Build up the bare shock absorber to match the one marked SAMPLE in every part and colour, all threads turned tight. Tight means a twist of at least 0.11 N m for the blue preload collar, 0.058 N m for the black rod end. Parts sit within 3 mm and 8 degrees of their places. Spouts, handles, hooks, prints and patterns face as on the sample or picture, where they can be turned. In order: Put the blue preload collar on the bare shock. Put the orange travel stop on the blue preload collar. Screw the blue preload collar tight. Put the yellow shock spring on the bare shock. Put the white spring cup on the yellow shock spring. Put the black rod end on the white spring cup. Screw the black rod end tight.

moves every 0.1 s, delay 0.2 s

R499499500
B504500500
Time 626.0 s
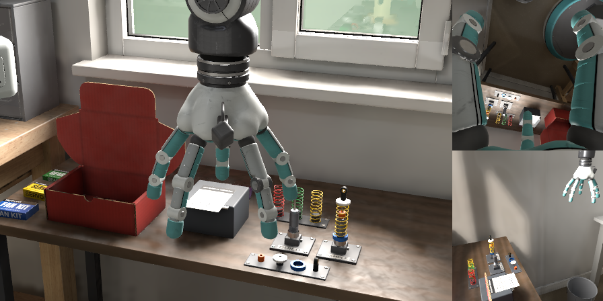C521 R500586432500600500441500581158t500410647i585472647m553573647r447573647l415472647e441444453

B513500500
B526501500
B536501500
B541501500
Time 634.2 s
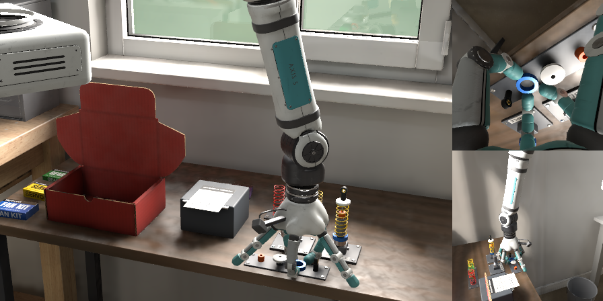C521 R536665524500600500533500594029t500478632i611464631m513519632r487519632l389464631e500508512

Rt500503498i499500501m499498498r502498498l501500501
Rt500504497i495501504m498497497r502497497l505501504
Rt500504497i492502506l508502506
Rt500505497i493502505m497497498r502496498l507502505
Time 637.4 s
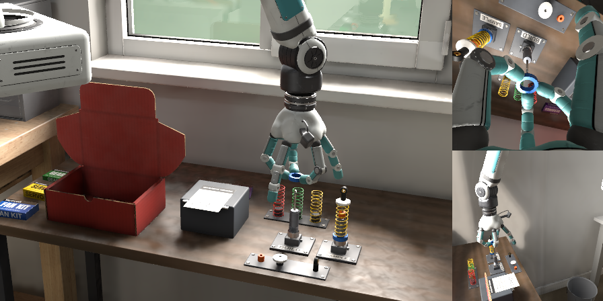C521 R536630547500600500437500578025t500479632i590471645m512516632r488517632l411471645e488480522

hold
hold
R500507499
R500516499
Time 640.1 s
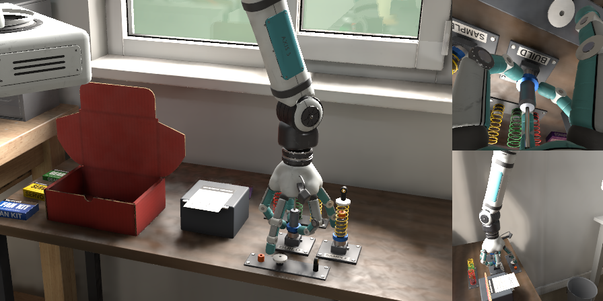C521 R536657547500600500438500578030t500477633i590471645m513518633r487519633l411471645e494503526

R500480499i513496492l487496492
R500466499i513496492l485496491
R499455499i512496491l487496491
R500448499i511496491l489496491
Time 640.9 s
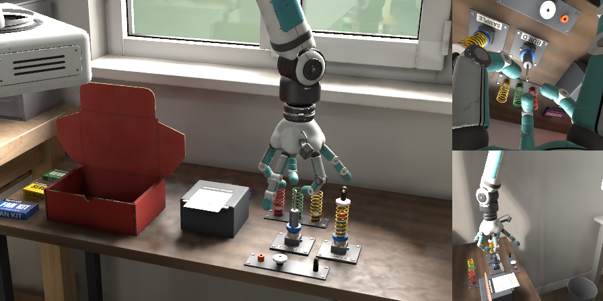C521 R536631547500600500438500578038t500473633i610464632m516522633r484521633l390464632e488481523

R488489487
R492497491
hold
hold
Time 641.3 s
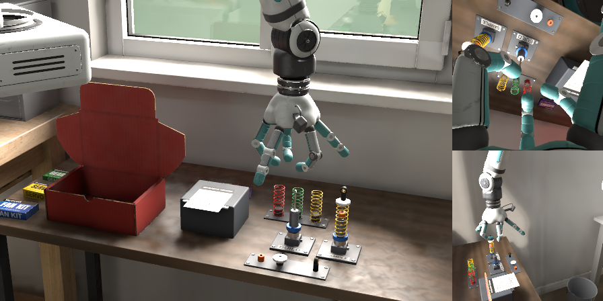C521 R531621543500600500438500578038t500473633i612464629m516522633r484521633l387463629e484471519

hold
Rt500499500r500501500
Rt500492506i496501503m504506506r496506506l503501503
Rt500477514i488504510m516522515r484522515l512504510
Rt500458515i480507514m526536515r474536515l521507514
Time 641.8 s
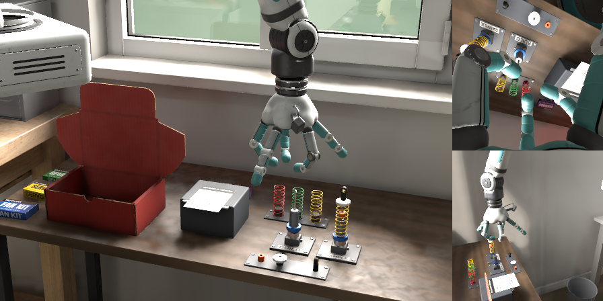C521 R531621542500600500438500578038t500473633i613464629m516522633r484522633l388463629e484470519

Rt500452508i478507514m530542507r469542507l523508514
Rt500466501i484505509m520528500r479528500
Rt500479497m512517497r488516497
Rm505507498
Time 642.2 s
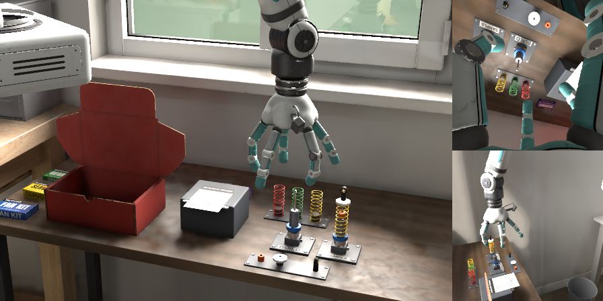C521 R531621542500600500438500578123t500431650i594470643m541556650r459556650l406469643e484470519

hold
Rt500504500i497501500m500499500r501500500l503501500
R499499498t500510500i494502500m497496500r503496500l506502500
R497499497t500512500i492503500m495493500r505493500l508503500
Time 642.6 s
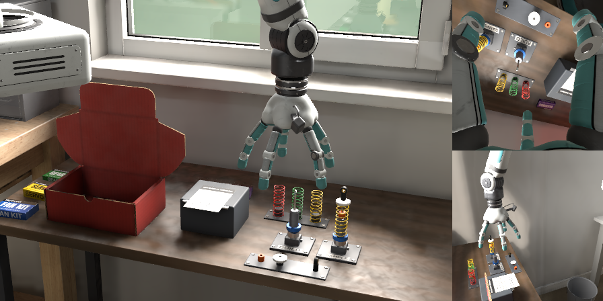C521 R531621542500600500438500578158t500411647i586472647m553573647r447572647l414472647e484470519

R496499496t500509499i491503499m494492499r506492499l509503499
R495499495t500506499i491503499m494492499r506492499l509503499
R494499493t500505500i490503500m494492500r506492500l509503500
R493499492t500504500i490503500m494492500r506492500l510503500
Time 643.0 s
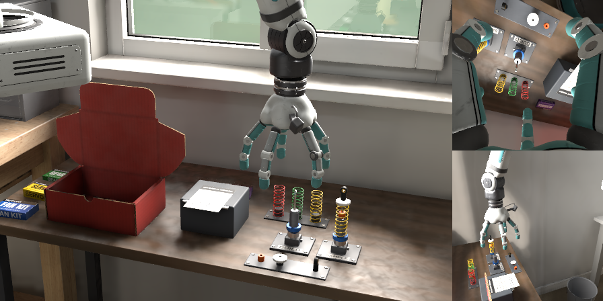C521 R530621542500600500438500578142t500423647i577475647m547565647r453565647l423475647e483470519

R492499492500501500500t500504500i490503500m494491500r506491500l510503500
R492499491t500506500i489503500m494491500r507491500l511503500
R491501491500501500500t500507500i489503500m494491500r507491500l511503500
R492502491t500508500i489504500m493491500r507491500l511504500
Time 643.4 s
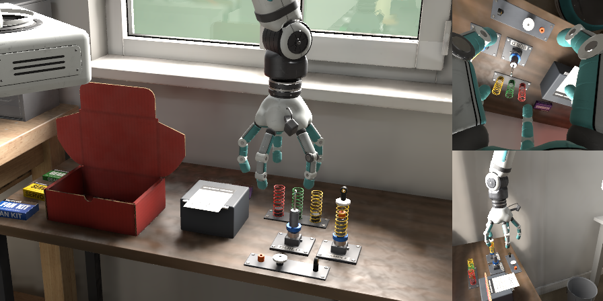C521 R527621539500600500438500579121t500429646i565479647m540555647r460554647l435479646e483468518

R492503491t500508500i489504500m493491500r507491500l511504500
R492505492500501500500t500508500i489504500m493491500r507491500l511504500
R493507492t500508500i489503500m493490500r507490500l511504500
R493509493t500509500i489503500m493490500r507490500l511504500
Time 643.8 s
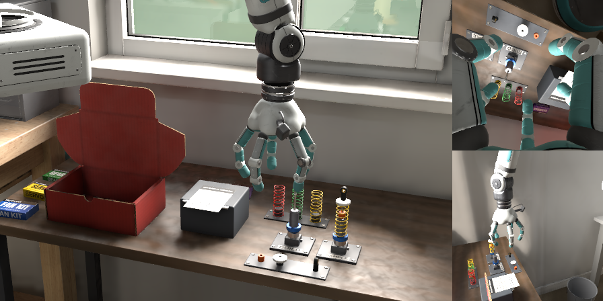C521 R524622535500600500439500579097t500439646i552483647m532544647r469544647l448483646e483467516

R494511494500501500500t500510500i489504500m493490500r507490500l511503500
R495512494t500510500i489504500m493491500r506491500l511503500
R495514494500501500500t500511500i489504500m493491500r506491500l511503500
R496515495t500511500i489504500m493491500r507490500l511504500
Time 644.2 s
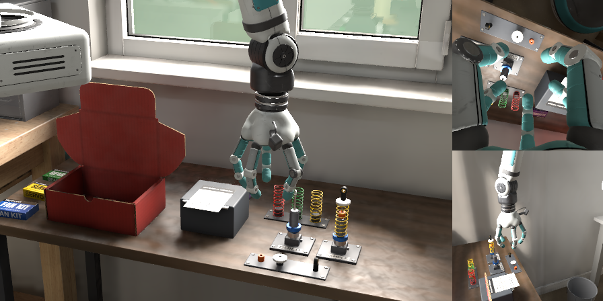C521 R521626532500600500440500580070t500450647i538487647m524533647r477532647l461488647e484469516

R497515497500501500500t500511500i489504500m493490500r507490500l511504500
R497515497t500511500i489504500m493490500r507491500l512504500
R498516498501501500500t500511500i494502500m496495499r504495499l505502500
R498516498t500511500i495501499m497496499r503496499l505502499
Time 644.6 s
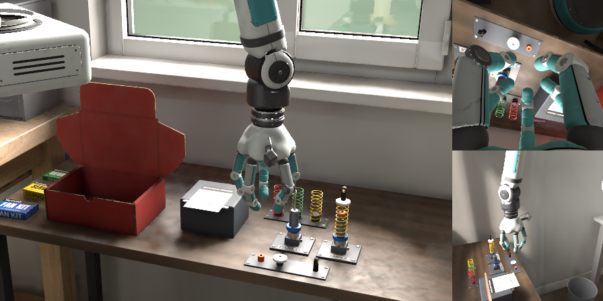C521 R519633531500600500441500581043t500464647i526492647m516522647r485521647l474492647e487474517

R498515498500501500500t500511500
R499513498500501499500t500501499i494502498m497495498r503495498l506502498
R499512499500501499500t500503497i490503496m494492496r505492496l510503496
R499511499t500503500i500500501m500500501r500501500l500500501
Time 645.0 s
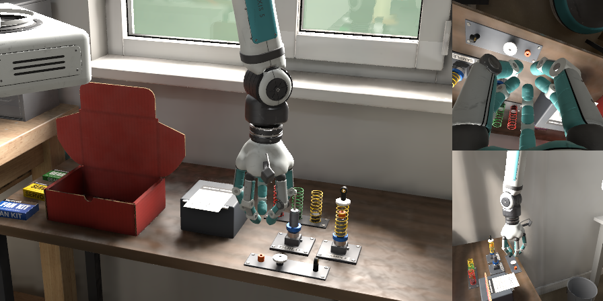C521 R519640530499600500442500582024t500478647i518494647m511516647r489515646l481494646e490480517

R499510499t500503500i500500499m500500499r501500500l500499500
R500508499500501500500t500504499i497501498m498497498r502497498l503501498
R499506499t500501501i503499501m502502501r498502502l497499501
R499505499
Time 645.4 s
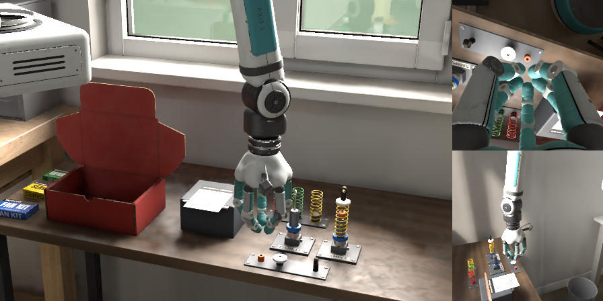C521 R519645530500600500443500582016t500481646i514495645m509512645r492512645l485495646e492485518

R499503499r497504502l496499502
R499502499m501502501
R500501500
R500500500
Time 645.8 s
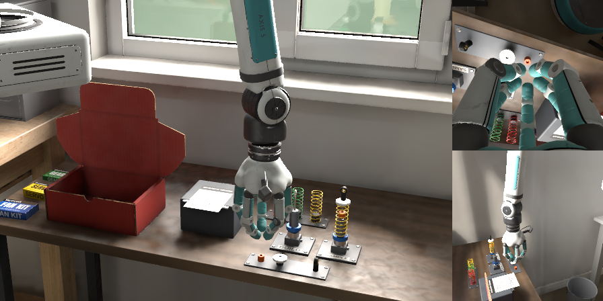C521 R519648530500600500444500583018t500482647i516495646m510514646r490514647l483495646e493487519

hold
hold
R499509499
R499519499
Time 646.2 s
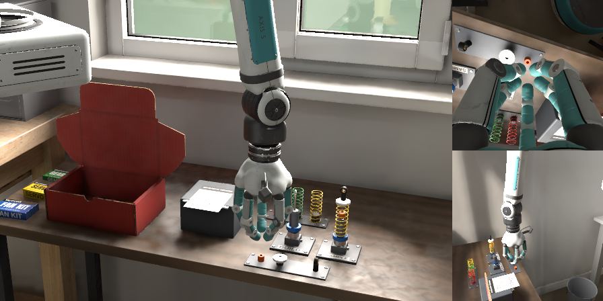C521 R519648530500600500444500583020t500482647i517494646m510514646r489515646l483495646e493487519

R500524499
R500523499
R499518499
R499510499
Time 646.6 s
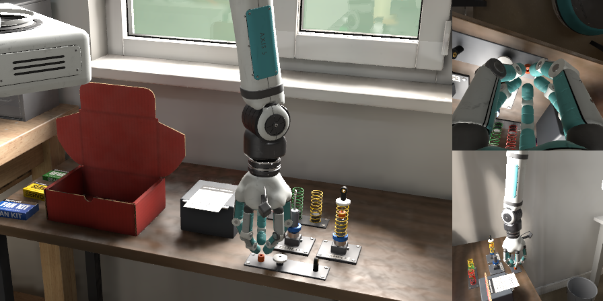C521 R519657530500600500444500583020t500482647i517494646m510514646r489515646l483495646e495494520

R499504499
hold
R500499500
hold
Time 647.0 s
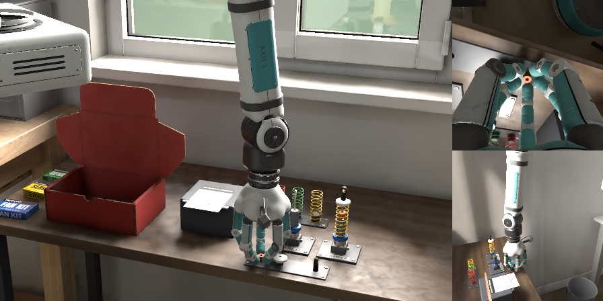C521 R519661530500600500444500583020t500482647i517494646m510514646r489515646l483495646e496499520

Rt500502500i499500500m499499500r501499500l501500500
Rt500506500i496501500m497496500r503496500l504501500
hold
Rt500506500i496502500m497496500r503496500l504501500
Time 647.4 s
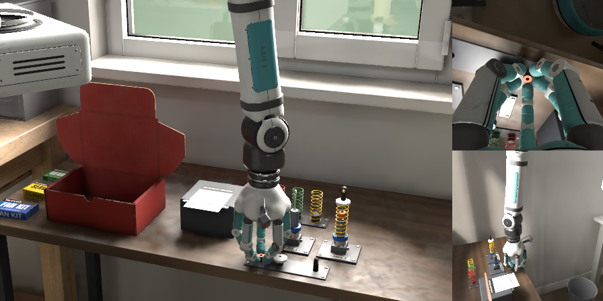C521 R519661530500600500444500583018t500483647i517494646m510514646r490514647l484495646e496499520

Ri496502500m497496500r503496500l504502500
Rt500500499i495502500m500500499r503496500l505502500
Ri495501500m500500499r500500499l501500500
Rt500506497i496501497m496494497r503495497l504501497
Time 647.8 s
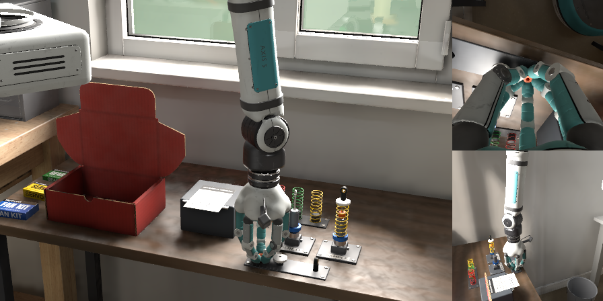C521 R519661530500600500444500583010t500488648i513496647m508511648r492511648l487496647e496499520

Rt500510496i492503494m493490495r506492494l509503494
Rt500510496i491503493m493490494r507491494l510503494
Rr507491494
Ri492502495
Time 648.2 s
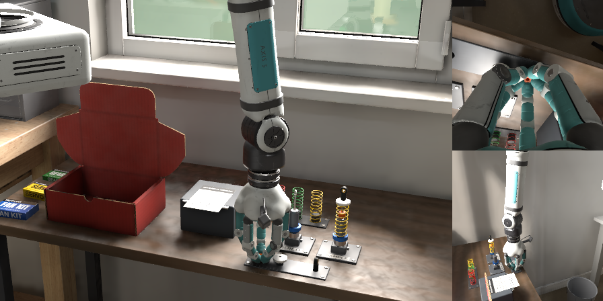C521 R519661530500600500444500583008t500489647i511497646m507510647r493510647l488496647e496499520

hold
hold
R499492499
R499483499500498500500
R500474499500491500500
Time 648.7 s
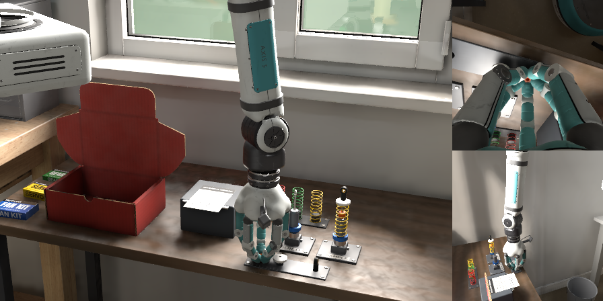C521 R519661530500600500444500583008t500489647i511497646m507510647r493510647l488496647e496499520

R500468499500485500500
R500464500500483500500
R500464500500482500500t500509495i493502496m493491493
R502465502500482500500
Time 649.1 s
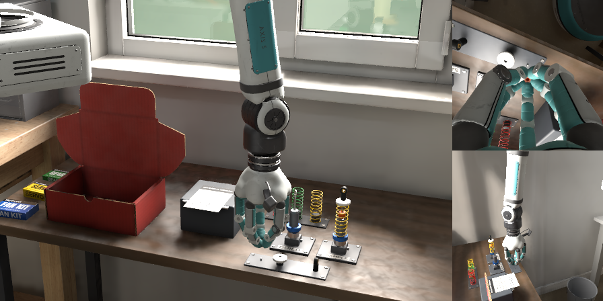C521 R519651530500600500434500575008t500489647i511496646m507510647r493510647l488496647e493490519

R504466504500482500500
R508467507500482501500
R511470511500482501500
R516478517500482500500
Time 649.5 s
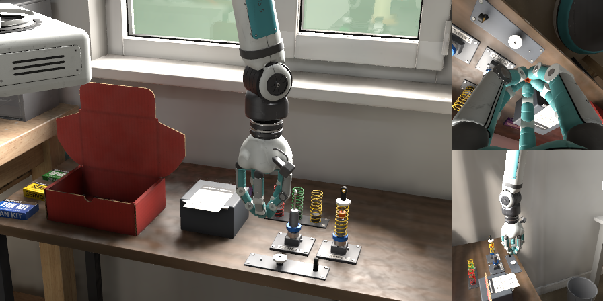C521 R520635531501600500416501554008t500489647i511497646m507510647r493510647l488496647e488476517

R521486521500482500500
R523494523500482500500t500510495i494501497m493490494l509503495
R523499523500483500500
R519502519500487500500
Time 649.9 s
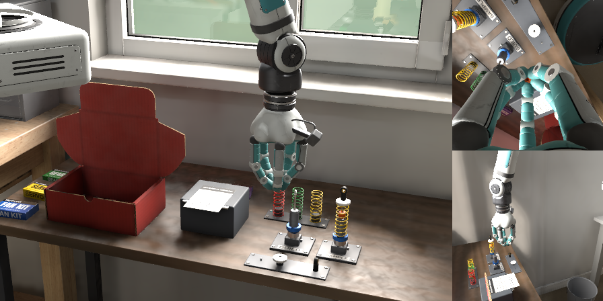C521 R527625538500600500404500529008t500489647i511497646m507510647r493510647l488496647e485472518

R514503513501492500500
R507501506
R501500501
Rt500510494m492490492l508502495
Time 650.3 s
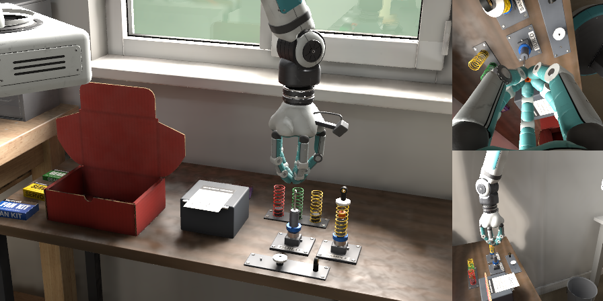C521 R535626547500600500400500510008t500489647i512496646m507510647r493510647l489497646e487477522

hold
R500500499
R500505499
R500510499
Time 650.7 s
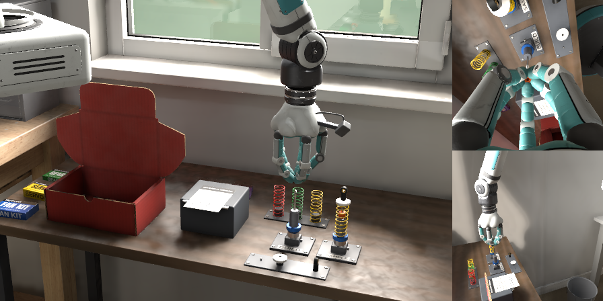C521 R536626547500600500400500509008t500489647i512496646m507510647r493510647l488496646e487478522

R500511499
R499509499
R499509499
R500513500l507502496
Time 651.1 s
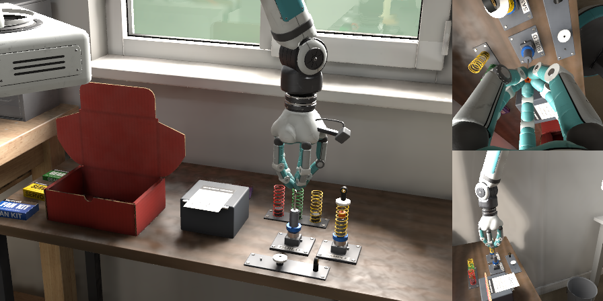C521 R536630547500600500400500509008t500489647i512496646m507510646r493510647l488496646e488481523

R500518499
R499520499
R499516499
R499511499
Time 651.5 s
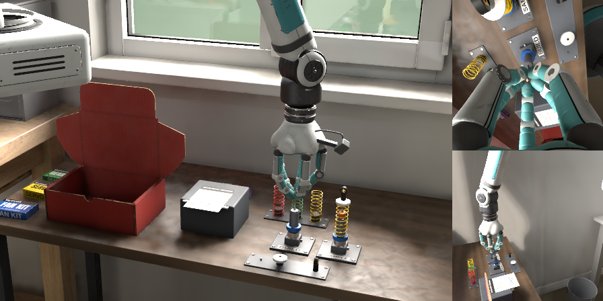C521 R536636547500600500400500509008t500489647i512496646m507510646r493510647l488496646e490486524

hold
R499501499
hold
hold
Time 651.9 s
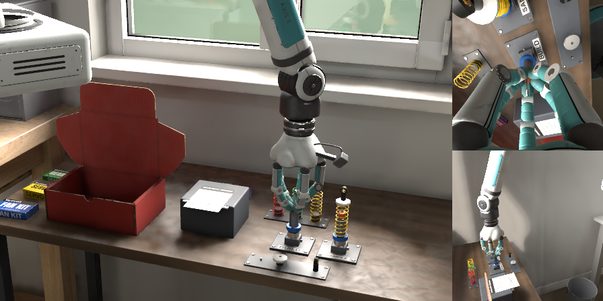C521 R536642547500600500400500509008t500489647i512496646m507510646r493510647l488496646e491490524

Rt500508496i495502498m494492495r505494496l505501498
Rt500503498i498501499m498497498r502498498l502500499
Rt500499500i501500500m500501500r500501500l499500500
hold
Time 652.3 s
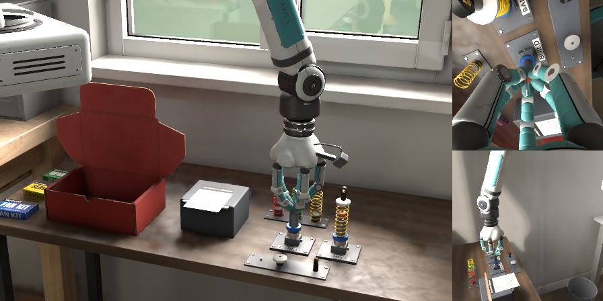C521 R536642547500600500400500509009t500489647i512497647m507511647r493510647l488496647e491490524

Rt500499500m500500499r500501500
Ri501499500m501501500r499501500l499500500
Rt500497500i503499500m502502500r498502500l497499500
R500500500t500492500i506498500m504505500r496505500l494498500
R500506499t500490499i509497500m505507500r495507500l491497500
R499513499t500490499i511496500m507509500r494508499l489496500
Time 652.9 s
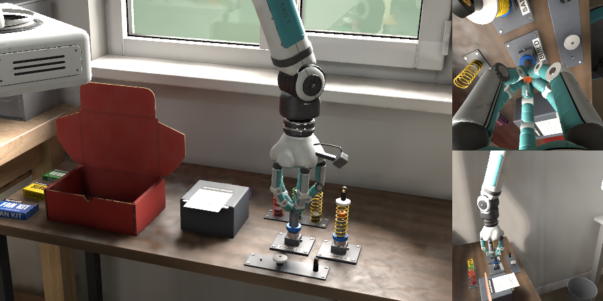C521 R536642547500600500400500509013t500486647i514496647m509512647r491512647l486496647e491490524

R499518499i508497500m505506500l492497500
R500520499i504498500m502503500r497504500l496499500
R500519499
R499514499
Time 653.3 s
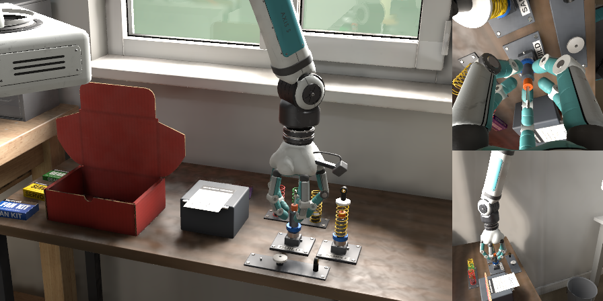C521 R536647547500600500400500509034t500475646i524492646m515521646r486520646l476492646e492495525

R499507499
hold
hold
hold
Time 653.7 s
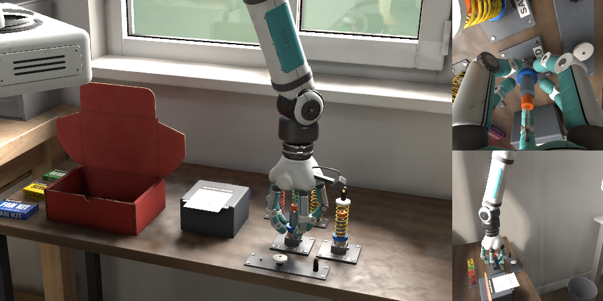C521 R536654547500600500400500509037t500474646i525492646m515521646r484521647l475492646e494500525

Rt500503500i497501500m498497500r502497500l503501500
R499500499t500505500i494502500m497496500r503496500l506502500
Ri496502500m497496500r503496500l504501500
R499499499500505500500t500505500i495502500m497496500r503496500l505501500
R499499499500523500500t500499500i495502500m497496500r503496500l505501500
R499499499500541500500t500501499i498501499m499498499r501498499l502500499
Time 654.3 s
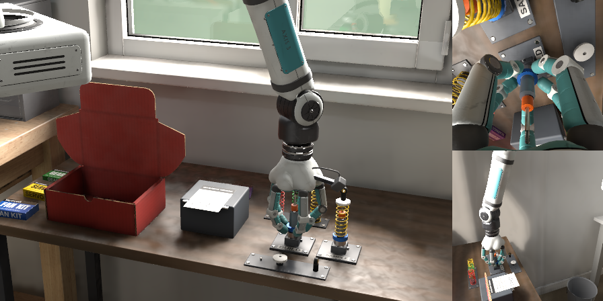C521 R536654547500600500400500509029t500478647i521493647m513518647r487518647l479493647e494501525

R500500499500550500500t500505498i495502497m496495497r503495497l506502497
R500500500500552500500t500509496i491504494m494492494r506491494l511503494
R500499499500552500500t500509495i489504493m492491493r507489493l513503493
R500499499500552500500t500509496i489504494m493491494
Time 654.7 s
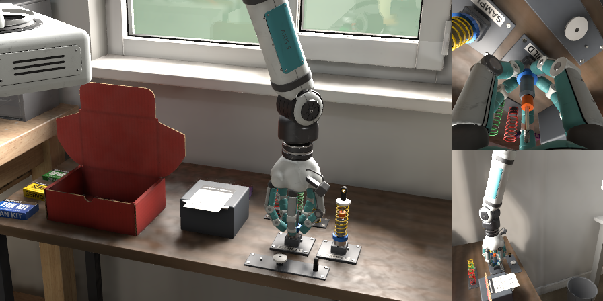C521 R536654547500600500419500558026t500478647i520493647m512517647r488517647l479494647e494501525

R500499499500552500500t500508496r506490494
R499499499500552500500
R499499499500552500500
R499499499500552500500
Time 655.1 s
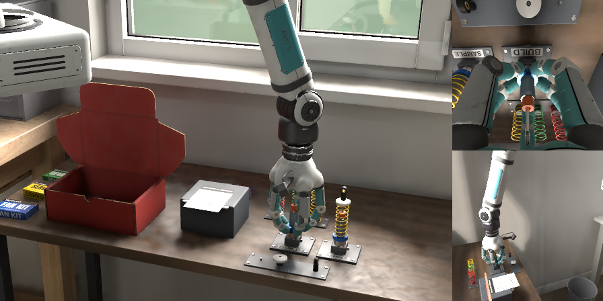C521 R536654547500600500484500599025t500479646i519494646m512516646r488517646l480494646e494501526

R499499499500552500500
R499499499500552500500
R499499499500552500500
R499499499500552500500
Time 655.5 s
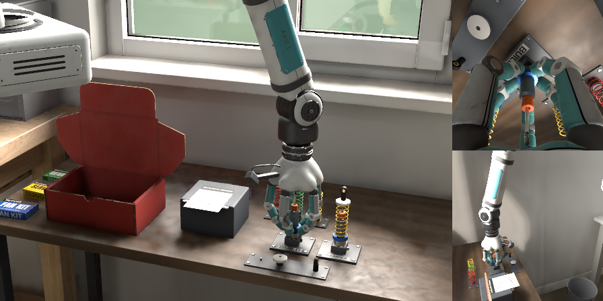C521 R536654547500600500558500581025t500479646i519494646m512516646r488517646l480494646e494501526

R499499499500552500500
R499499499500552500500
R499499499501552500500
R499499499501552500500
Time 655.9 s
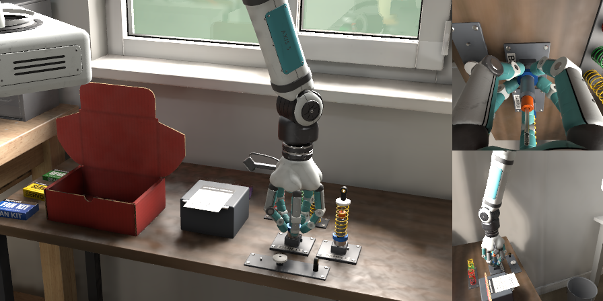C521 R536654547500600500599500516025t500479646i519494646m512516646r488517646l480494646e494501526

R499499499500552500500i490504495m492492495r505489494l512501494
R499499499500552500500
R499499499500552500500
R499499499500552500500
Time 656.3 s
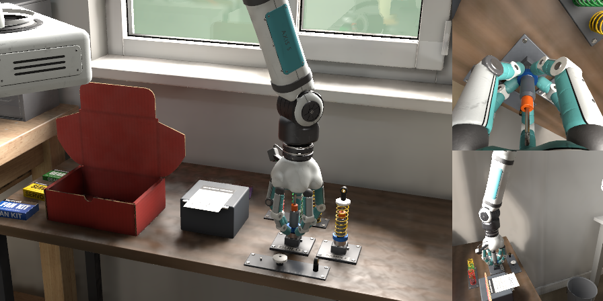C521 R536654547500600500581500442025t500479646i519494646m512516646r488517646l480494646e494501526

R499499499500552500500
R499499499500552500500
R499499499500552500500
R499499500500552499500
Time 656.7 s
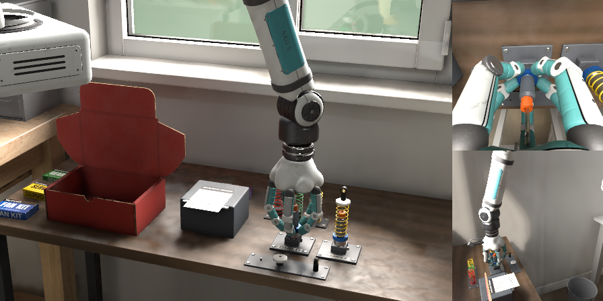C521 R536654547500600500516500401025t500479646i520494646m511517646r488516646l481493646e494501525

R499499500500552499500
R499499500500548500500
R499499500500530500500i489502495m493491494r506490494l512503494
R499499499500511500500
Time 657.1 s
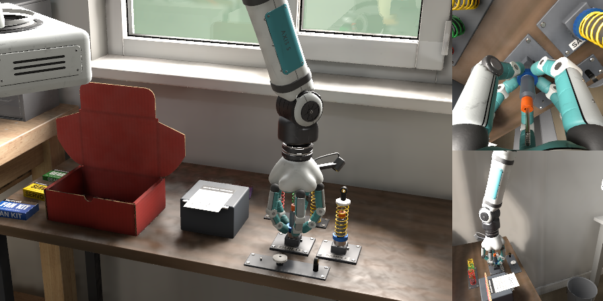C521 R536654547500600500442500419025t500479646i520494646m511517646r488516646l481493646e494501526

hold
hold
R500499500500499500500t500506497i492502496m495494496r505493496l509502495
Rt500502499i497501499m498498499r502498499l503501499
R500499500500499500500t500499500i501500500m500501500r499500500l499500500
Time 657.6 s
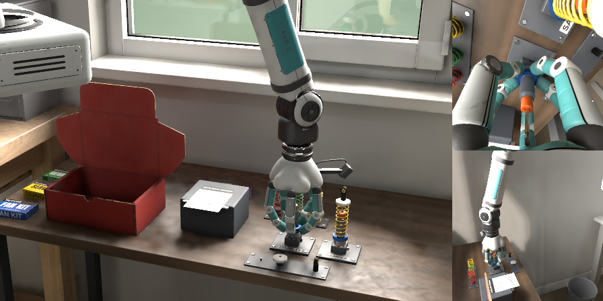C521 R536654547500600500422500437024t500479646i519493646m512516646r488516646l480493646e494501526

Rr499500500
R499499500500499500500t500499500m500500499r499500500
R499499499500495500500t500499500i501499500m500500499r499500500l499499500
R500499499500477500500t500497500i503499500m502502500r498502500l497499500
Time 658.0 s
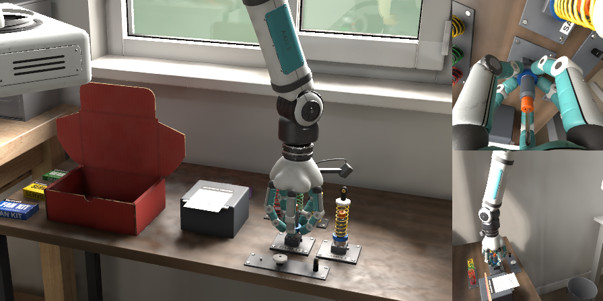C521 R536654547500600500423500437028t500478646i521493646m512518646r487517647l479493646e494501526

R500499499500458500500i503498500
R500499500501449500500
R499499500501448500500i501499500m501502500r499502500
R499499499500448500500t500499500i501500500l499499500
